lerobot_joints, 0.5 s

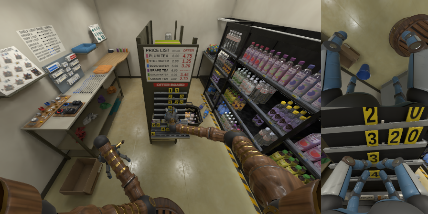R joints 32 58 -111 79 -25 -55 -114, 906 -104 174, 95 1 -31, -22 -66 -72, 33, tips 0 -25 175, 21 0 173, 6 27 176, -27 -7 176. L joints 101 -25 -65 121 -24 -108 44, 445 355 98, 0 0 -100, 0 -100 0, 195, tips 0 110 179, 110 0 179, 0 -110 179, -110 0 179. Torso joints 543. Base. Head 0 43. Camera 120 -1 973, 73 0 -68, 0 -100 0
{"right_j1.pos": 32.3, "right_j2.pos": 58.0, "right_j3.pos": -111.5, "right_j4.pos": 78.8, "right_j5.pos": -25.1, "right_j6.pos": -54.7, "right_j7.pos": -113.5, "right_grip.pos": 17, "right_thumb_x.pos": 0.0, "right_thumb_y.pos": -25.1, "right_thumb_z.pos": 175.0, "right_index_x.pos": 21.2, "right_index_y.pos": 0.0, "right_index_z.pos": 173.3, "right_middle_x.pos": 5.6, "right_middle_y.pos": 27.4, "right_middle_z.pos": 176.0, "right_ring_x.pos": -27.1, "right_ring_y.pos": -7.2, "right_ring_z.pos": 175.8, "left_j1.pos": 100.6, "left_j2.pos": -25.5, "left_j3.pos": -64.7, "left_j4.pos": 121.4, "left_j5.pos": -24.1, "left_j6.pos": -108.1, "left_j7.pos": 43.7, "left_grip.pos": 100, "left_thumb_x.pos": 0.0, "left_thumb_y.pos": 109.7, "left_thumb_z.pos": 178.8, "left_index_x.pos": 109.8, "left_index_y.pos": 0.0, "left_index_z.pos": 178.8, "left_middle_x.pos": 0.0, "left_middle_y.pos": -109.8, "left_middle_z.pos": 178.8, "left_ring_x.pos": -109.8, "left_ring_y.pos": 0.0, "left_ring_z.pos": 178.8, "t1.pos": 542.8, "forward.pos": 0.0, "left.pos": 0.0, "turn_left.pos": 0.0, "pan.pos": -0.1, "tilt.pos": 42.9}

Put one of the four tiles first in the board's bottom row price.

{"right_j1.pos": 34.9, "right_j2.pos": 57.4, "right_j3.pos": -113.8, "right_j4.pos": 85.9, "right_j5.pos": -24.5, "right_j6.pos": -59.8, "right_j7.pos": -116.3, "right_grip.pos": 27, "right_thumb_x.pos": 0.0, "right_thumb_y.pos": -35.8, "right_thumb_z.pos": 178.6, "right_index_x.pos": 35.0, "right_index_y.pos": 0.0, "right_index_z.pos": 178.5, "right_middle_x.pos": 0.1, "right_middle_y.pos": 36.6, "right_middle_z.pos": 179.0, "right_ring_x.pos": -37.0, "right_ring_y.pos": -0.3, "right_ring_z.pos": 178.6, "left_j1.pos": 100.6, "left_j2.pos": -25.5, "left_j3.pos": -64.7, "left_j4.pos": 121.4, "left_j5.pos": -24.1, "left_j6.pos": -108.1, "left_j7.pos": 43.7, "left_grip.pos": 100, "left_thumb_x.pos": 0.0, "left_thumb_y.pos": 109.8, "left_thumb_z.pos": 178.8, "left_index_x.pos": 109.9, "left_index_y.pos": 0.0, "left_index_z.pos": 178.8, "left_middle_x.pos": 0.0, "left_middle_y.pos": -109.8, "left_middle_z.pos": 178.8, "left_ring_x.pos": -109.9, "left_ring_y.pos": 0.0, "left_ring_z.pos": 178.8, "t1.pos": 542.8, "forward.pos": -0.1, "left.pos": -0.1, "turn_left.pos": 0.0, "pan.pos": -0.1, "tilt.pos": 43.0}
